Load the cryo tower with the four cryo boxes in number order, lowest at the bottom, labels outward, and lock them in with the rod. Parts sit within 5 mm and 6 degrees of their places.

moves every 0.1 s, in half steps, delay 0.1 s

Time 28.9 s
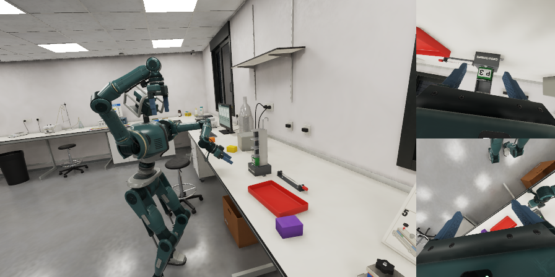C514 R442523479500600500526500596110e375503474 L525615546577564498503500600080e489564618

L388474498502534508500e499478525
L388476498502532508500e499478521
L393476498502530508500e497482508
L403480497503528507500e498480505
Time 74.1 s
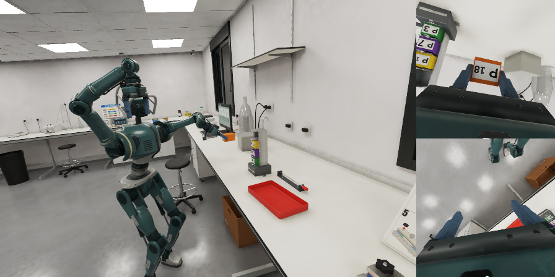C514 R418523473500600500537500593110e351504475 L525587591576561522473499596056e473555653

L521480390
L521478390500504500500e516484395
L520478393e507482395
L521478395e500486398
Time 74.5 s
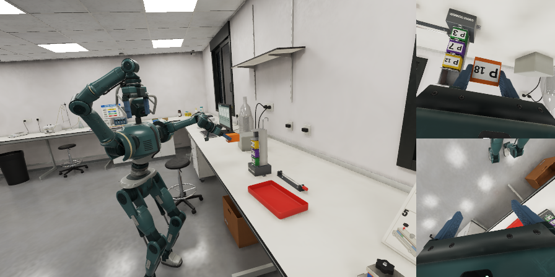C514 R418523473500600500537500593110e351504475 L529583568577561521474499597056e479552631

L519480405499504498500e495492407
L516482417e491492420
L514488440
L510490460
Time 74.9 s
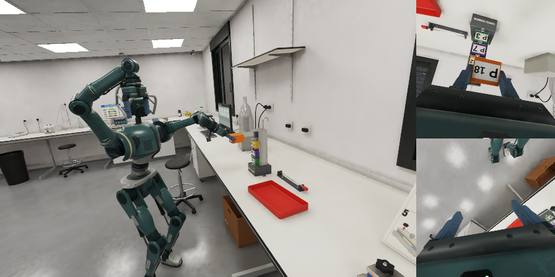C514 R418523473500600500537500593110e351504475 L533579547577561519476500597056e478550611

L506494480
L502498495
hold
hold
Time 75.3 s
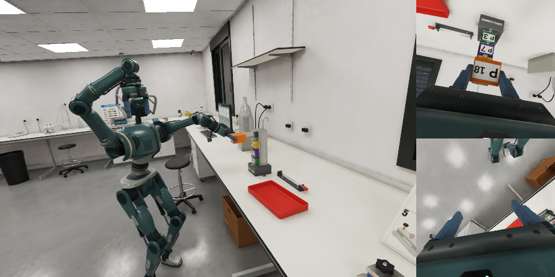C514 R418523473500600500537500593110e351504475 L534578542577561519477500597056e477549605

L512494506499500498500
L525488510
L535490512499500498500
L538496511
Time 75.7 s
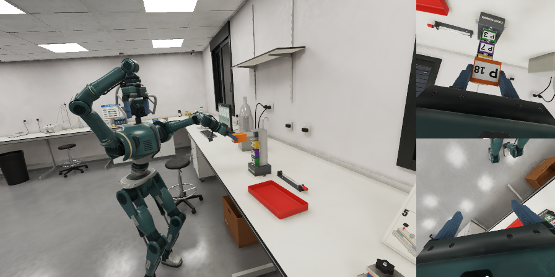C514 R418523473500600500537500593110e351504475 L537577543578560519476500597056e477549605

L540500510
L545500510
L550500512
L560500514
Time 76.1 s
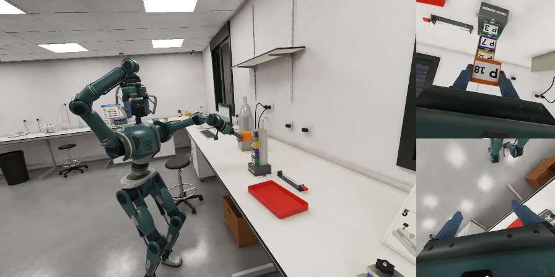C514 R418523473500600500537500593110e351504475 L546577545578560518477501597056e478551605

L567498515
L569498516
L564500514
L553500510
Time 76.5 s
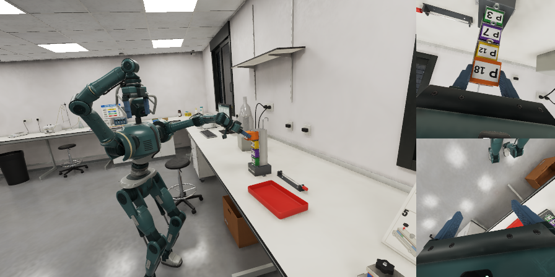C514 R418523473500600500537500593110e351504475 L559577549578560519476500597056e477553602

L537500509501500497500
L525500506
L512500503
hold
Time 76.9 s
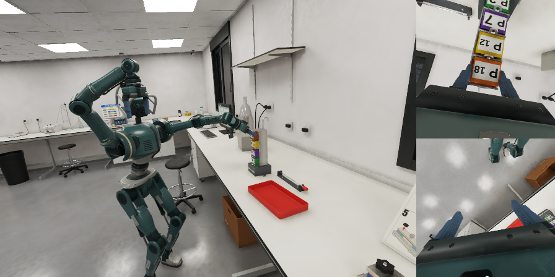C514 R418523473500600500537500593110e351504475 L568578551578560519476500597056e476555596

hold
hold
hold
L502498499
hold
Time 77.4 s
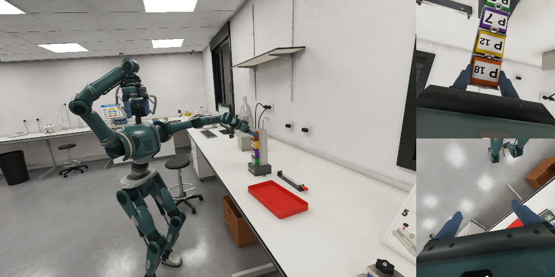C514 R418523473500600500537500593110e351504475 L568578551578560519476500597056e476555596

L504498498
hold
hold
L503500501500500500514
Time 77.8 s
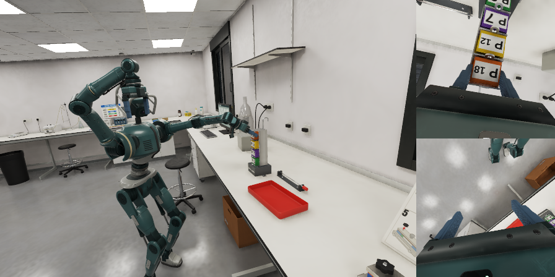C514 R417523473500600500537500593110e351504475 L568577550578560519476500597056e476555595

L503500501500500500510
hold
hold
L499504498500500500514
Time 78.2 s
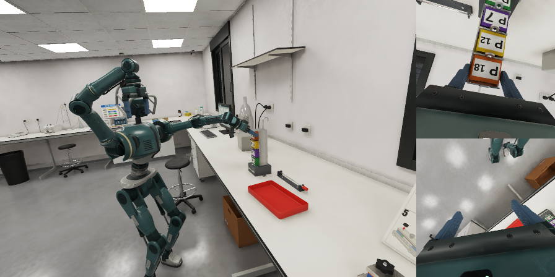C514 R417523473500600500537500593110e351504475 L569577551578560519476500597066e476555595

L488504497
L473502495e507490523
L455500490e507486530
L442500486e506486531
